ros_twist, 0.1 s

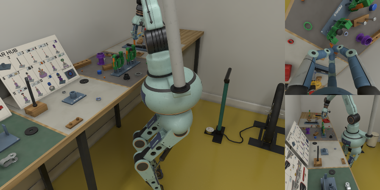R 60 -458 981, 25 3 -97, 89 -41 22, 0, tips 0 -4 143, 10 2 147, -8 2 145. Base. Camera 109 1106 1428, -4 -86 -50, -100 7 -4

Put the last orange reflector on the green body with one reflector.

twist: {linear: {x: 0.005, y: 0.008, z: -0.059}, angular: {x: 0.04, y: -0.01, z: 0.02}}
gripper: {position: 0.000}
thumb: {thumb_x: 0.000, thumb_y: 0.000, thumb_z: 0.000}
index: {index_x: 0.000, index_y: 0.000, index_z: 0.000}
middle: {middle_x: 0.000, middle_y: 0.000, middle_z: 0.000}
cmd_vel: {linear: {x: 0.000, y: 0.000}, angular: {z: 0.00}}
